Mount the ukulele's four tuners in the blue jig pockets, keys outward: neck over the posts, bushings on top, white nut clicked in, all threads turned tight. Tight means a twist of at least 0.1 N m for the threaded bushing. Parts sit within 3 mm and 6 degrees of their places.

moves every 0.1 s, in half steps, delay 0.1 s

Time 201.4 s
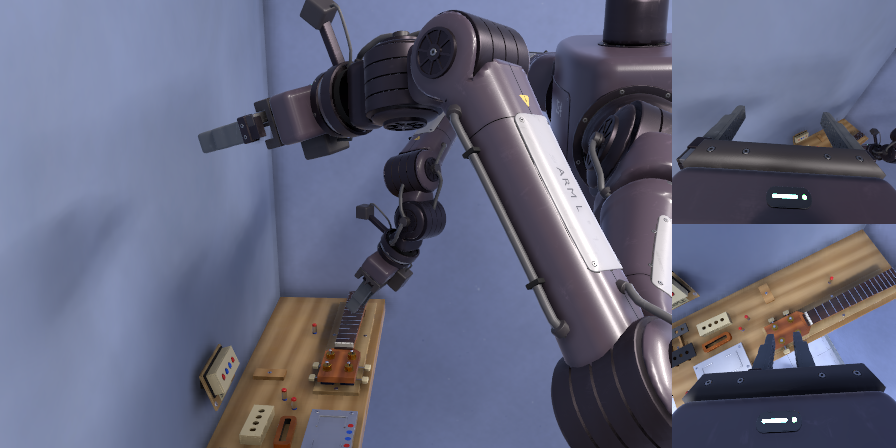C518 R503649573450582529550500587026e563551615 L475545458429529564565495576110e551575368

hold
R503498500
hold
hold
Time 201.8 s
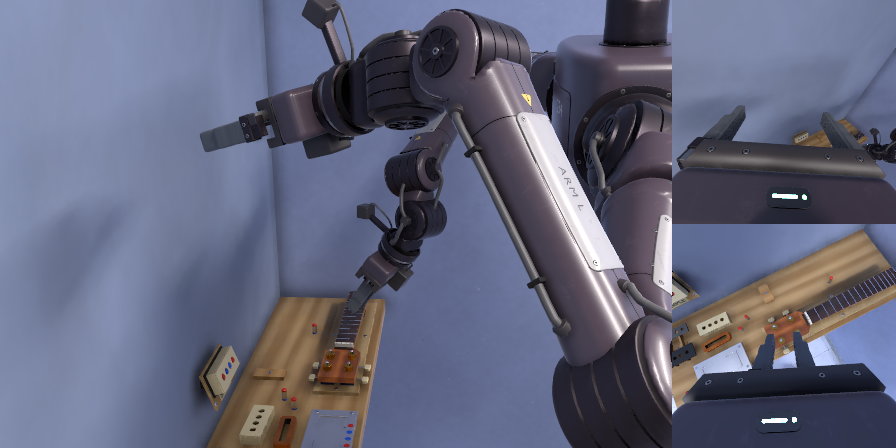C518 R503649574450582529550500587026e563551615 L475545458429529564565495576110e551575368

hold
hold
hold
hold
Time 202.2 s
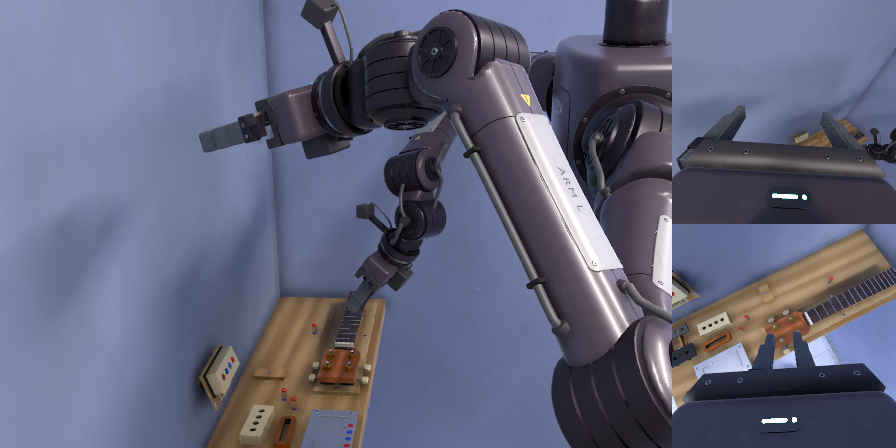C518 R503649573450582529550500587026e563551615 L475545458429529564565495576110e551575368

hold
hold
hold
hold
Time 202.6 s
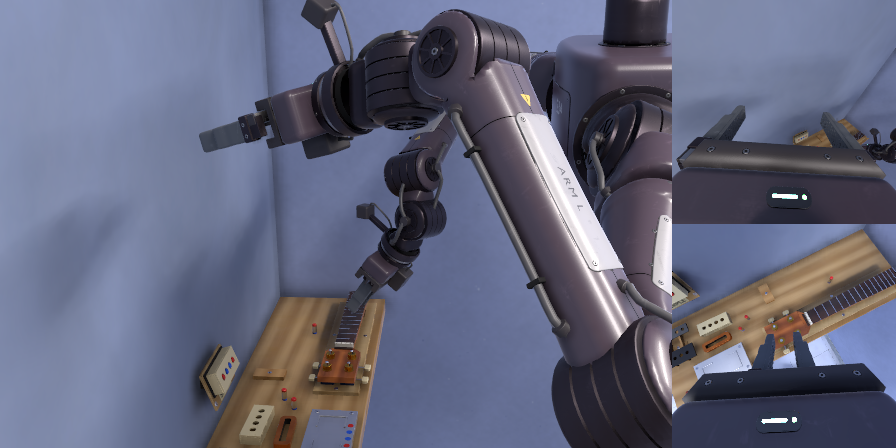C518 R503649573450582529550500587026e563551615 L475545458429529564565495576110e551575368

done
